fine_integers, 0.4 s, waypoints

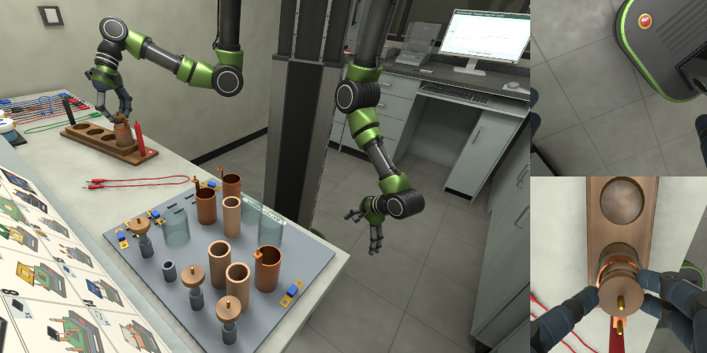R 302 -511 990, -2 0 -100, -100 -1 2, 29, tips 0 -23 145, 12 23 147, -12 24 146. L 166 315 674, -11 -10 -99, -69 -71 15, 126, tips 0 75 145, 12 -74 147, -12 -74 147. Base. Camera 915 205 1337, -79 -26 -56, -35 93 6
30173,-51142,98966,22204,-22006,-244,2942,0,-2343,14478,1151,2265,14664,-1152,2354,14629,16603,31465,67401,27835,-11405,-996,12610,0,7518,14543,1152,-7408,14653,-1151,-7408,14653,0,0,0

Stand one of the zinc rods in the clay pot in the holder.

30159,-51084,98084,22200,-22005,-211,1499,0,-1184,14102,1151,1268,14358,-1152,1362,14325,16610,31453,67406,27837,-11405,-953,12610,0,7519,14543,1151,-7410,14652,-1152,-7410,14652,-25,-27,-1
